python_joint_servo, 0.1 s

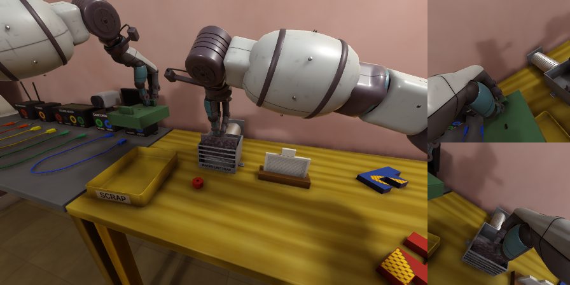R joints 136 23 -80 102 59 -101 85, 786 43 146, 9 -2 -100, 97 -22 9, 3, tips 22 46 153, 30 69 154, 6 69 154. L joints 148 53 -89 89 87 -74 26, 854 294 222, 0 -1 -100, -98 21 0, 6, tips 21 -43 153, 31 -68 155, 6 -71 155. Torso joints 279. Base. Head 5 27. Camera 270 9 356, 89 8 -45, 9 -100 0
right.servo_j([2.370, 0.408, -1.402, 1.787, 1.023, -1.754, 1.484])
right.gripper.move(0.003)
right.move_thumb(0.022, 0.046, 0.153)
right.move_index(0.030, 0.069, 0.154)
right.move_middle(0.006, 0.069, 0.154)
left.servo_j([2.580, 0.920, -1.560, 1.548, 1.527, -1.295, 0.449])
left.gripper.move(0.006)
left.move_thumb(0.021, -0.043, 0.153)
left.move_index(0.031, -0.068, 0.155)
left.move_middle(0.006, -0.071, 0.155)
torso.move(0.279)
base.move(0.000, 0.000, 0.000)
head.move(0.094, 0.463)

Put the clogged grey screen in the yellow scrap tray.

right.servo_j([2.424, 0.400, -1.385, 1.759, 1.067, -1.771, 1.459])
right.gripper.move(0.000)
right.move_thumb(0.024, 0.062, 0.147)
right.move_index(0.029, 0.059, 0.151)
right.move_middle(0.006, 0.065, 0.152)
left.servo_j([2.587, 0.919, -1.558, 1.547, 1.530, -1.302, 0.448])
left.gripper.move(0.000)
left.move_thumb(0.026, -0.068, 0.144)
left.move_index(0.029, -0.050, 0.147)
left.move_middle(0.006, -0.064, 0.152)
torso.move(0.276)
head.move(0.095, 0.463)
